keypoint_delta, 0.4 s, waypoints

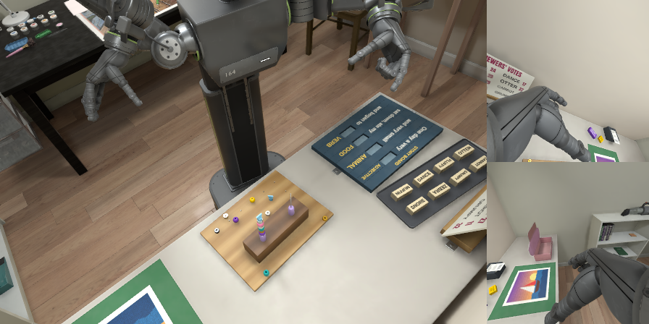R -321 435 522, 20 77 -61, -97 8 -21, 81, tips 13 -10 103, 18 89 104, 3 90 105, -11 90 102, -24 88 86. L 196 425 536, -66 30 -68, -75 -33 58, 57, tips 13 9 104, 13 -83 105, 5 -37 63, -8 -33 57, -18 -32 51. Base. Camera 906, -10 77 63, 99 13 0

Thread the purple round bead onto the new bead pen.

R501500500 L473544504516523498472501526t500481487i501521486m500500500r500500498l500500499 B501500500
